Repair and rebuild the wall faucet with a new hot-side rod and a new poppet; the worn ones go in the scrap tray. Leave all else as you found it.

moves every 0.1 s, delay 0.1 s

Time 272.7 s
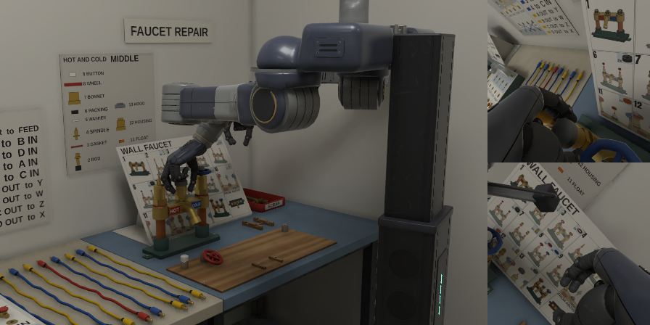C512 R495572679500600500412500547030t515524624i524569625m507569625r490540566l478539560e597520677 L456598637500600500595500530033t515478625i524429625m506429625r490459566l479461559e467533569

hold
L500499499500499500500t500496500i500503500m500502500
Lt500494500i500505500m500505500
Lt500494500i500505500
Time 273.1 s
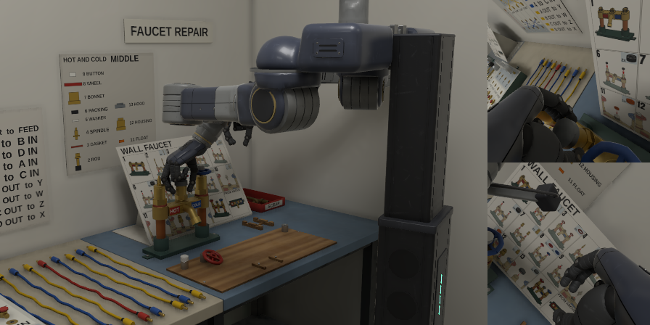C512 R495572678500600500411500547030t515524624i524569625m507569625r490540566l478539560e597520677 L456598637500600500595500531030t515476625i524431625m506430625r490460566l478461560e467533569

L501500498501502500500t500494500i500505500m500505500
Lt501500500i500501500m500505500
L500500498500504500500t501494498i499503499m500502499
L500500499500522500500t501485496i499507498m500505498r500499498l500500498
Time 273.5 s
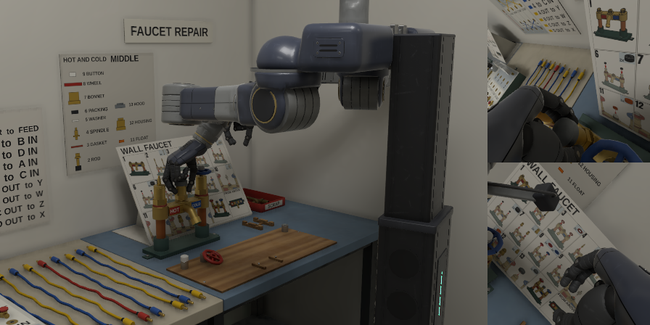C512 R495572679500600500412500547030t515524624i524569625m507569625r490540566l478539560e597520677 L456598637500600500596500528024t515473625i524434626m506435626r490460566l478461560e466533569

L500500499500543500500t502476492i499511497m500508496r500500497l501500497e472491469
L500499498500553500500m500509496r500500497
L500499498500555500500t502477492i498512497m500510496r500500497l501499497e471491457
L499499499500555499500r500500497
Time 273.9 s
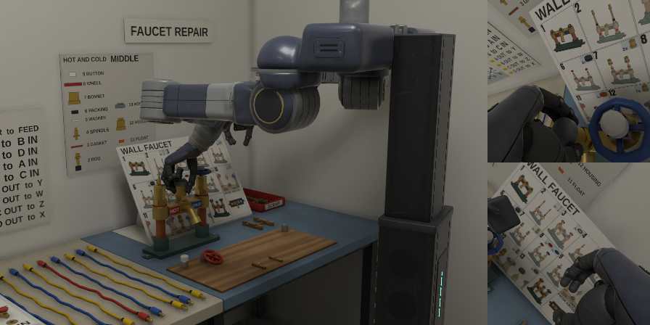C512 R495572679500600500412500547030t515524624i524569625m507569625r490540566l478539560e597520677 L456598637500600500594500467021t516471624i524435625m506435625r490460563l479461557e457531557

L500499499500554499500r500500497l500500498e480499458
L500499499501547500500i498512496r500500497l500500498e486494467
L500499498501540500500
L500499498501536499500t501477492r500499498l500499498e494501482
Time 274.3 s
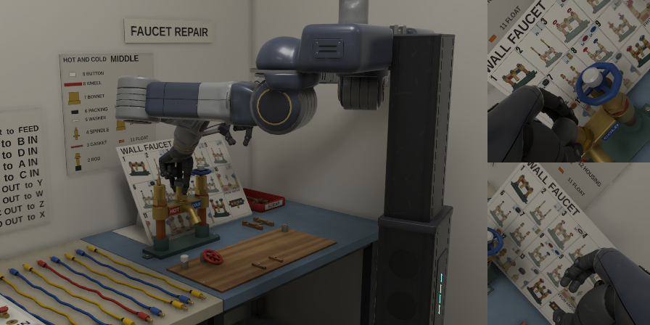C512 R495572679500600500412500547030t515524624i524569625m507569625r490540566l478539560e597520677 L456598637500600499547500412021t516471624i524435626m506435625r490460559l479460554e448528540

L500499499501534499500
L500499499500533500500
L500499499500532500500r499499499l500499499
L500499499501525500500
